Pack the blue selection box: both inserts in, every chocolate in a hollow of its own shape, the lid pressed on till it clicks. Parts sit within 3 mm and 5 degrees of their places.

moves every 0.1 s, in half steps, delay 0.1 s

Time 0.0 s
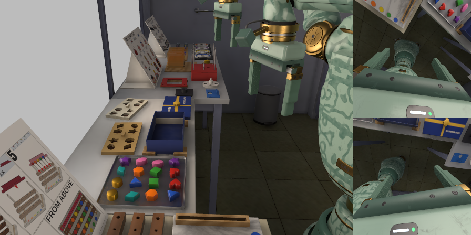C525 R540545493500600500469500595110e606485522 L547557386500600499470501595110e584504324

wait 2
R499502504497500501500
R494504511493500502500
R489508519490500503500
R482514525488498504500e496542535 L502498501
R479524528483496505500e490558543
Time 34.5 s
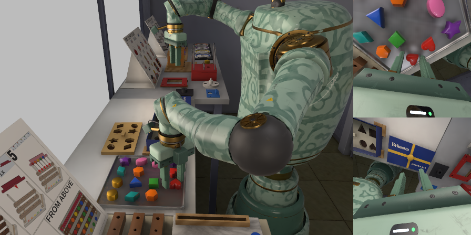C525 R497575538500600500452500588036e541524596 L496622403500600500580500560037e530553340

hold
hold
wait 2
L500476500
L500454500500502500500
L501450504500516500500
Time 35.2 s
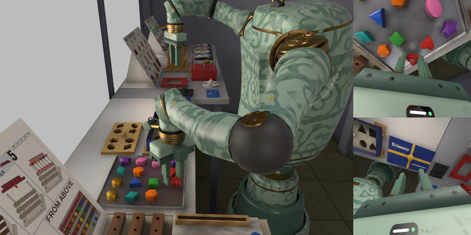C525 R497575538500600500452500588036e541524596 L496617403500600500581500559029e530551339

L498454510500530500500
L494458521500536500500
L492462533500536500500
L491472541500536500500
L490480545500536500500
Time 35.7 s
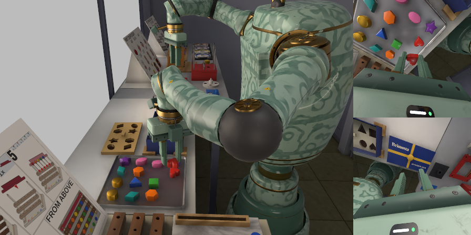C525 R497575538500600500452500588036e541524596 L494606410500600500595500530029e524548343

L488484549500536500500
L488488551500536500500
L488494551500536500500
L488496551500536500500
L488498551500536500500
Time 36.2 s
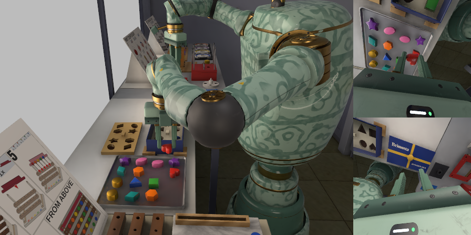C525 R497575538500600500452500588036e541524596 L490604423500600500600500496029e512549354

L488498551499536502500
L488500551501534503500
L488500551502536501500
L488500551500536500500
L488500551500536500500
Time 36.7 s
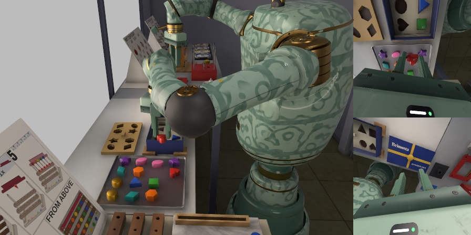C525 R497575538500600500452500588036e541524596 L487604437500600500592500462029e503551367

L488502551500536500500
L488504549502536501500e482522549
L488506549501536503500
L490512543499536502500
L492514533500536500500
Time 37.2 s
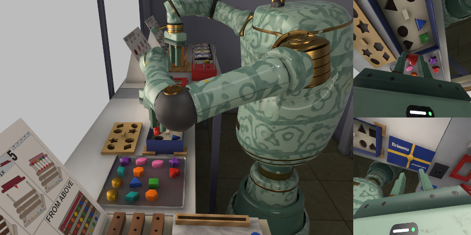C525 R497575538500600500452500588036e541524596 L483606451500600500573500432029e498556381

L495520519502532501500
L499532508501520503500
L501544503
L500538500
L500528500
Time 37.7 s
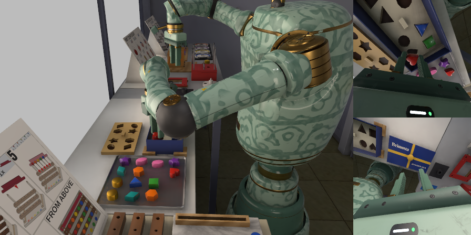C525 R497575538500600500452500588036e541524596 L482615454500600500561500421029e499563384

L503514499
hold
hold
L500498500
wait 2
L502506501
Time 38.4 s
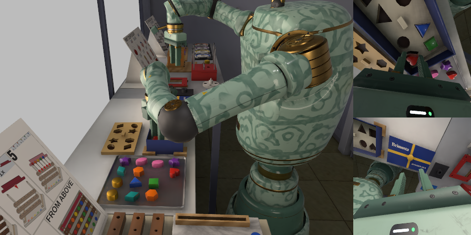C525 R497575538500600500452500588036e541524596 L482616454499600500562501421029e500565383

L502510501
L500510500
L500508500
L502508501
L502508501
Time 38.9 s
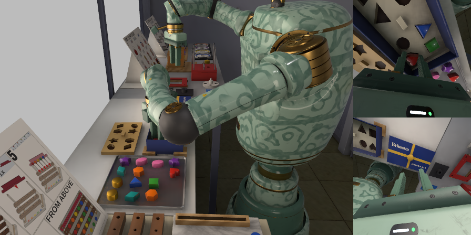C525 R497575538500600500452500588036e541524596 L482619454499600500562500421029e501567384

L500508500
L500508500500500500503
hold
hold
hold
L501484498
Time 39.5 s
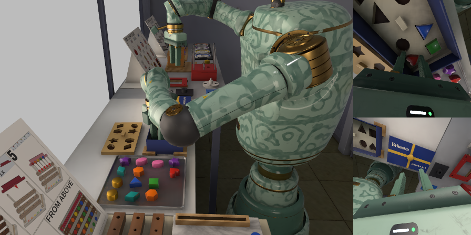C525 R497575538500600500452500588036e541524596 L482621454500600500561500421032e501568384

L501464498e494482498
L500446500
L501440498
L495444490500498500500
L488456474500498500507
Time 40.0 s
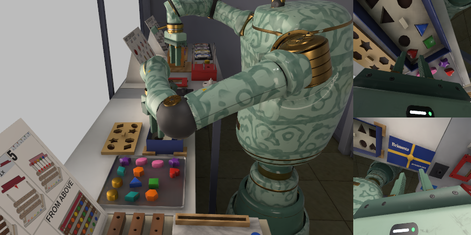C525 R497575538500600500452500588036e541524596 L482609454499600500562501421032e499559382

L474472448501498498500
L464484423501496498500
L458492412500494500500
L455498407498494499500
L456500405498496499500e530506447
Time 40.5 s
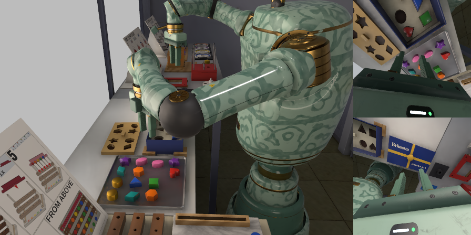C525 R497575538500600500452500588036e541524596 L473604435500600501565501424039e504555368

L456502405500496500500
L455510407500494500500
L456520411499494502500
L465534427497496501500
L474546444497496501500
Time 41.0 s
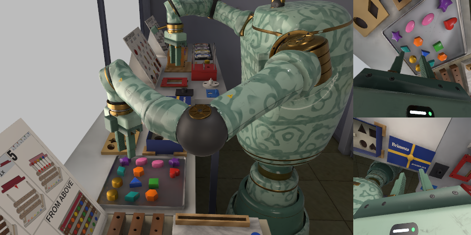C525 R497575538500600500452500588036e541524596 L461607410500600500568500427039e512559358

L485546467499496502500
L494538487
L499522497
hold
hold
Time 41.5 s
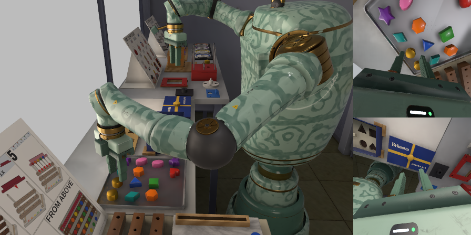C525 R497575538500600500452500588036e541524596 L458617404500600500570500428039e514563357

hold
L499510502
L497522503
L497524503
L499518502
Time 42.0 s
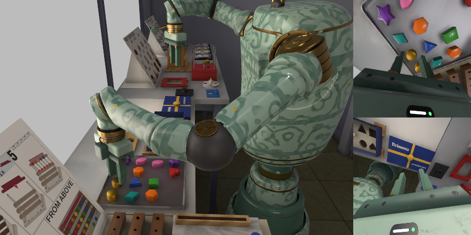C525 R497575538500600500452500588036e541524596 L457620405500600500570500428039e514565358

L502510501
L502502501
hold
L500498500500500500489
hold
hold
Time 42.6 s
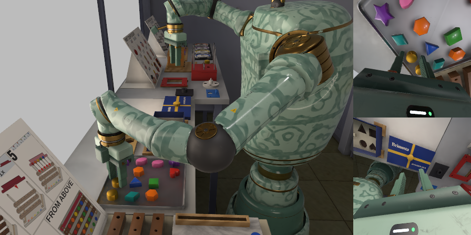C525 R497575538500600500452500588036e541524596 L457622405500600500570500428029e514566359

L502500501500500500497
hold
hold
L500500500500500500496
L500500500500500500509
L500500500500500500490
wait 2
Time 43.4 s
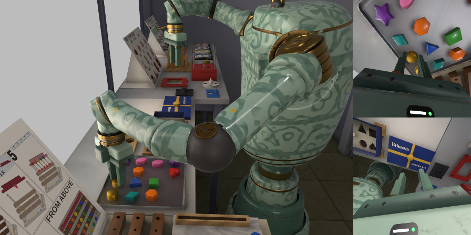C525 R497575538500600500452500588036e541524596 L457622405500600500570500428028e514566359

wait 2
L500490500
L500482500
L502472501
L504462501
L508446514500504500500
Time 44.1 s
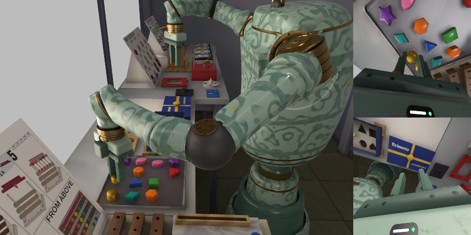C525 R497575538500600500452500588036e541524596 L458616405500600500570500428028e513563358

L514436533500506500500
L525446558501508498500
L535462579501510498500
L539478591500510500500
L542490594500510500500
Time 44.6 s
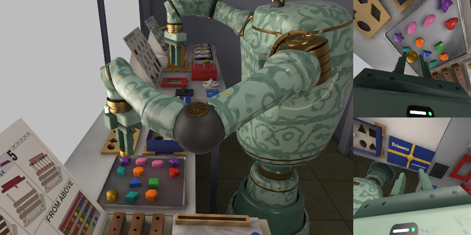C525 R497575538500600500452500588036e541524596 L465604422499600500564500423028e507556363

L542498594501510498500
L542498594501512498500
L542500594500510500500e473506562
L541500592502510501500e476508566
L540504589500510500500e480506567
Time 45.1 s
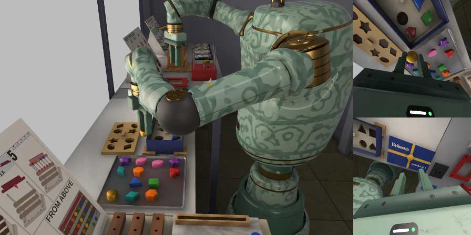C525 R497575538500600500452500588036e541524596 L476604448500600500556500417028e499557380

L537510584500510500500
L530518564502508501500
L520526544502506501500
L510536521
L502544505
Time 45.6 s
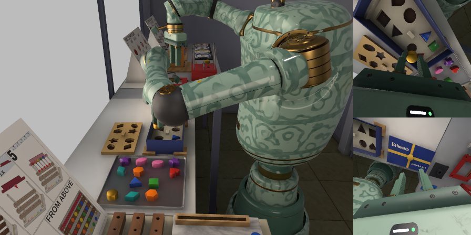C525 R497575538500600500452500588036e541524596 L483610464500600500550500414028e497561393

L500540500
L501528498500500500500
L503514499
hold
hold
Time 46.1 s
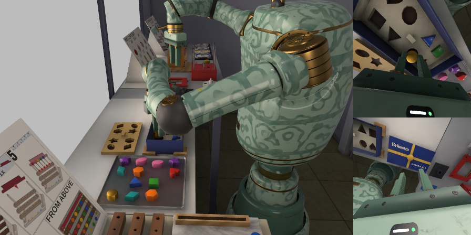C525 R497575538500600500452500588036e541524596 L483616464500600500550500413028e498566393

hold
L501504498
L501510498
L501510498
L500506500
L500506500
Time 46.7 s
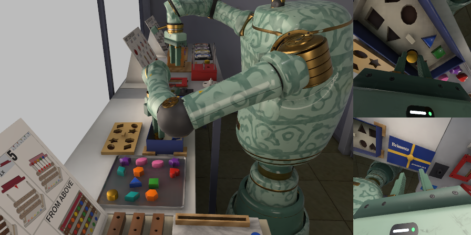C525 R497575538500600500452500588036e541524596 L483618463500600500550500414028e499567393

L502508501
L502510501
L500508500500500500510
L501504498500500500503
hold
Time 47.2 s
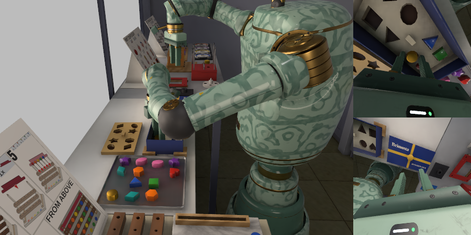C525 R497575538500600500452500588036e541524596 L483621463500600500550500413038e499568393

hold
hold
hold
hold
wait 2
L500484500
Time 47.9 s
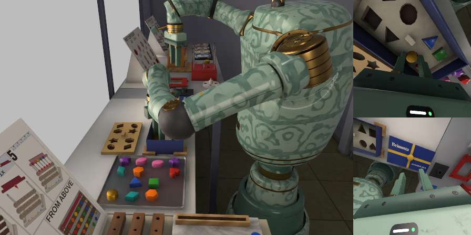C525 R497575538500600500452500588036e541524596 L483621463500600500550500413031e499568393

L500466500
L502450501
L503440499e488464498
L498446489500494500500
L494458475500488500506
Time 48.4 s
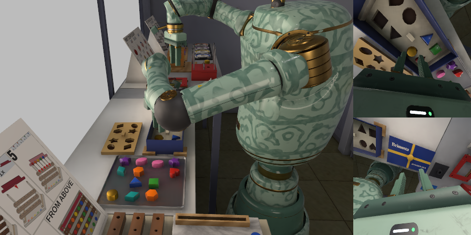C525 R497575538500600500452500588036e541524596 L483609463500600500551500414031e497560391

L490472447500482500500
L485484424500476500500
L482492410501472498500
L481496406501472498500
L483500406500474500500
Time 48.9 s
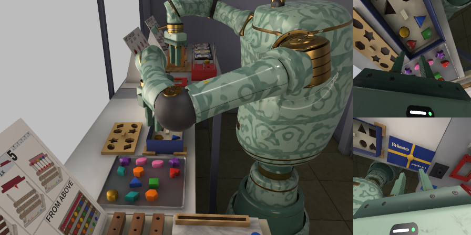C525 R497575538500600500452500588036e541524596 L479604445500600501568501426037e501555373

L482502404498472499500
L482500404498472499500e539500435
L482502404500472500500
L483512406500474500500
L482520410498474499500
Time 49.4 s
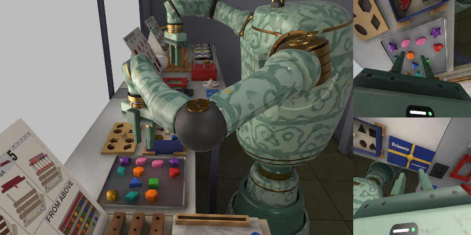C525 R497575538500600500452500588036e541524596 L474605418500600501585501447037e513555354

L486534427498476499500
L490546447500478500500
L494544470499484502500
L498534487497488501500
L499520496
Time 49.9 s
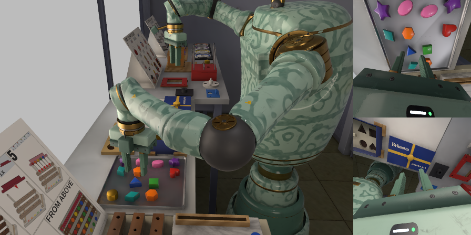C525 R497575538500600500452500588036e541524596 L471615403500600500594500465037e520559349

hold
hold
L502498501
L502500501
L502510501
L500518500
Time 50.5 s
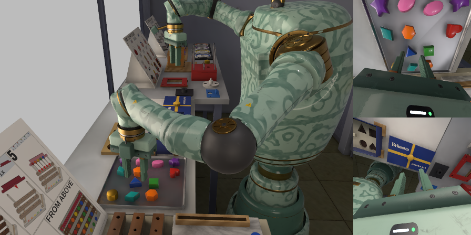C525 R497575538500600500452500588036e541524596 L471618403500600500594500466037e520560349

L500520500
L502518501
L502510501
hold
hold
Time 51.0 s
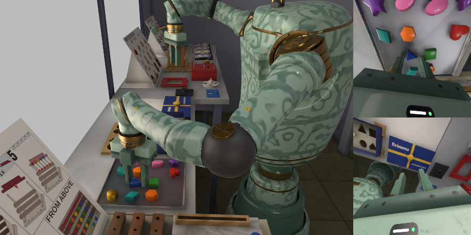C525 R497575538500600500452500588036e541524596 L471622403500600500594500466037e520562350

L500500500500500500487
hold
hold
hold
L501500498500500500496
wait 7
L501478498
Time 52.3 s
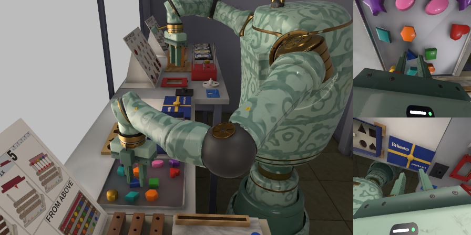C525 R497575538500600500452500588036e541524596 L471622403500600500594500466027e520562350

L502454501500496500500
L504440512502486501500
L506436525500474500500
L508446548501468498500
L512462566501466498500
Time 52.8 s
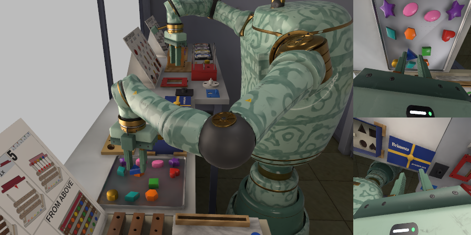C525 R497575538500600500452500588036e541524596 L472608406499600500598501480027e516554351

L514476578500464500500
L515486580500462500500
L515492582501462498500
L515496582503464499500
L515498582502464501500
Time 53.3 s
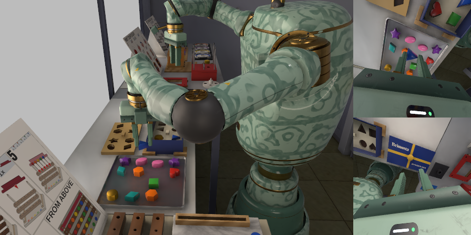C525 R497575538500600500452500588036e541524596 L475604428500600500599500515027e505550364

L517500583500464500500
L517500583500464500500
L517498583502462501500e473494569
L517498583502464501500
L517500583502464501500
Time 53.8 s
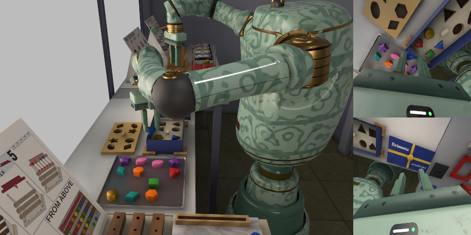C525 R497575538500600500452500588036e541524596 L479604451500600500587500548027e496547383

L515500582502462501500
L515500580502464501500
L516504578502466501500
L514508573502466501500
L511516557500472500500
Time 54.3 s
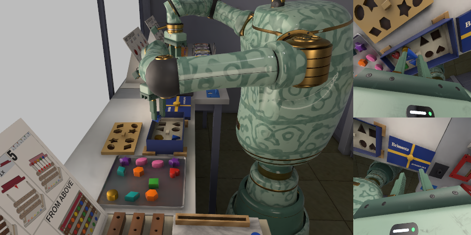C525 R497575538500600500452500588036e541524596 L483605473500600500566500576027e492544404

L508524537500480500500
L504536518502488501500
L501544504e504540501
L501540498
L501528498
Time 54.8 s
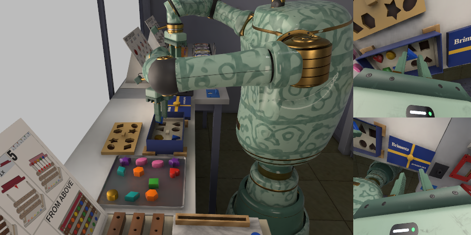C525 R497575538500600500452500588036e541524596 L484614481500600500555500584027e493551409

L501512498
hold
L500500500
L500500500
hold
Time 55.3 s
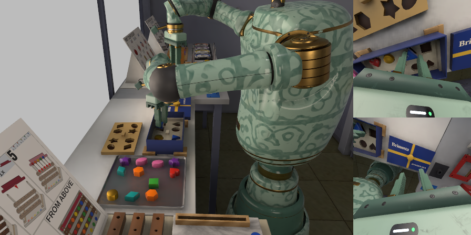C525 R497575538500600500452500588036e541524596 L484617481500600500555500583027e493552409

L502504501
L502510501500502500500
L502510501
L500506500
L500506500
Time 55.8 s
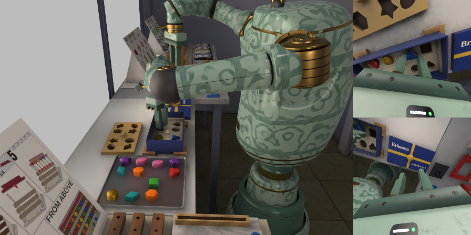C525 R497575538500600500452500588036e541524596 L484619481500600500556500583027e494553409

L500508500
L502508501
L503508499500500500510
L503504499500500500503
hold
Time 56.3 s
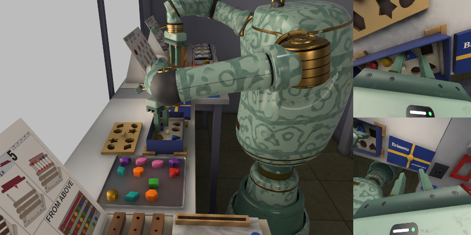C525 R497575538500600500452500588036e541524596 L484621481500600500556500583030e494555409

L500500500
hold
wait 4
L500482500
L500464500
L502448501
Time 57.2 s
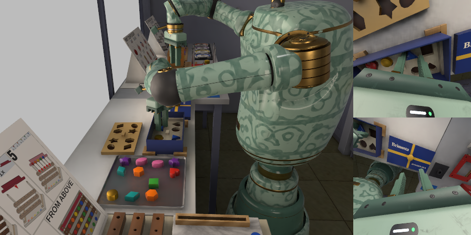C525 R497575538500600500452500588036e541524596 L484618481500600500556500583030e493552409

L503440497
L503446486500496500500
L505458470500492500510
L508472443500488500500
L513484418501486498500
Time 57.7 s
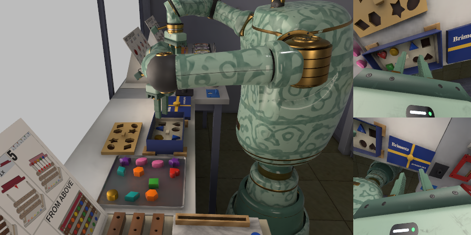C525 R497575538500600500452500588036e541524596 L485605476499600500552500585040e492542401

L515494401501484498500
L515500395498482499500e519496401
L515500395498482499500e527500403
L517502395498484499500
L518502394499484497500
